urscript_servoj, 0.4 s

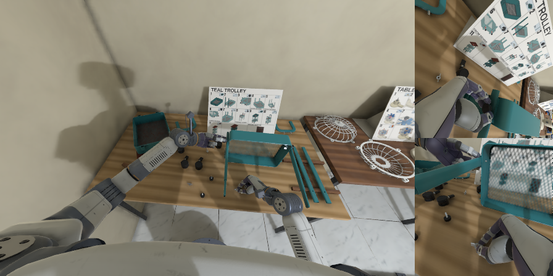R joints -21 16 -5 120 37 -54 15, 386 -128 22, -2 55 -84, 100 5 0, 0, tips 16 39 125, 17 54 126, 6 44 68, -10 41 61, -21 40 55. L joints 32 25 -45 93 64 -45 95, 570 -37 158, -4 -99 -12, -71 -6 70, 14, tips 16 -30 124, 24 -59 125, 7 -59 126, -10 -43 56, -22 -42 51. Torso joints 691. Base. Head 5 49. Camera 128 7 679, 65 5 -76, 8 -100 0
servoj([-0.3587, 0.2854, -0.0953, 2.0874, 0.6508, -0.9430, 0.2574]) # right
rq_move(255) # right
set_thumb([0.016, 0.039, 0.125]) # right
set_index([0.017, 0.054, 0.126]) # right
set_middle([0.006, 0.044, 0.068]) # right
set_ring([-0.010, 0.041, 0.061]) # right
set_little([-0.021, 0.040, 0.055]) # right
servoj([0.5512, 0.4296, -0.7773, 1.6145, 1.1249, -0.7900, 1.6532]) # left
rq_move(218) # left
set_thumb([0.016, -0.030, 0.124]) # left
set_index([0.024, -0.059, 0.125]) # left
set_middle([0.007, -0.059, 0.126]) # left
set_ring([-0.010, -0.043, 0.056]) # left
set_little([-0.022, -0.042, 0.051]) # left
set_torso([0.691])
set_base([0.000, 0.000, 0.0000])
set_head([0.0816, 0.8588])

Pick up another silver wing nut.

servoj([-0.2935, 0.3728, -0.0552, 2.1963, 0.7342, -1.0553, 0.2458]) # right
set_thumb([0.016, 0.044, 0.123]) # right
set_index([0.017, 0.049, 0.124]) # right
set_ring([-0.010, 0.040, 0.061]) # right
servoj([0.5523, 0.4270, -0.7789, 1.6119, 1.1240, -0.7899, 1.6524]) # left
rq_move(255) # left
set_thumb([0.016, -0.041, 0.121]) # left
set_index([0.023, -0.055, 0.124]) # left
set_middle([0.006, -0.052, 0.122]) # left
set_ring([-0.010, -0.042, 0.056]) # left
set_little([-0.021, -0.041, 0.051]) # left
set_head([0.0829, 0.8592])
